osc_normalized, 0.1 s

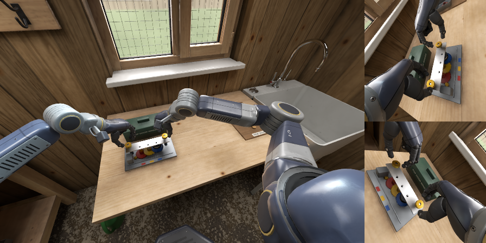R 506 -71 106, 0 0 -100, 86 50 0, 38, tips 14 21 125, 24 74 125, 6 73 126, -10 40 64, -21 40 58. L 505 95 108, -1 0 -100, -62 79 0, 33, tips 16 -24 124, 24 -72 125, 7 -73 125, -9 -40 65, -21 -39 59. Base. Head -18 43. Camera 113 -26 544, 69 -23 -69, -31 -95 0

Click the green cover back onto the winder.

[-0.039, -0.102, 0.036, 0.000, 0.000, 0.000, 0.23, 0.000, 0.000, 0.000, 0.000, 0.000, 0.000, 0.000, 0.000, 0.000, 0.005, 0.000, 0.006, -0.001, -0.007, 0.008, 0.053, -0.027, 0.028, 0.000, -0.003, 0.099, 0.51, 0.000, -0.058, -0.009, -0.007, 0.031, -0.006, 0.000, 0.030, -0.007, 0.000, 0.000, -0.009, 0.001, -0.002, -0.012, 0.000, 0.000, 0.000, 0.000, 0.000]
